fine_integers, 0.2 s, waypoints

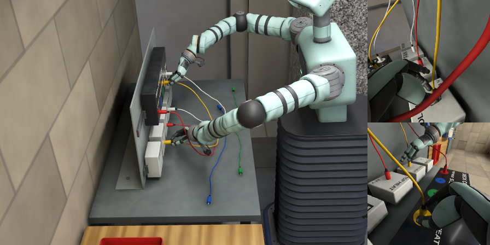R 644 -80 220, 78 1 -63, -1 100 0, 12, tips 13 23 104, 13 57 106, 5 36 62. L 622 130 56, 85 0 -53, 0 100 0, 32, tips 13 -23 104, 20 -87 105, 5 -48 105. Base. Camera 419 1623 1117, 9 -83 -54, -100 -6 -7
64366,-8044,21992,-174,22486,31,1165,1320,2253,10427,1321,5709,10554,502,3647,6216,62223,12955,5573,-17,21265,-1,3228,1314,-2284,10445,1999,-8699,10506,490,-4846,10501,0,0,0

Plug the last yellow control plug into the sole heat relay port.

64382,-8041,21983,-173,22493,26,1161,1300,2243,10428,1310,5618,10546,481,3671,6163,62223,12960,5564,-17,21267,0,2829,1311,-2514,10445,1993,-8715,10515,541,-4658,10505,11,-2,-1
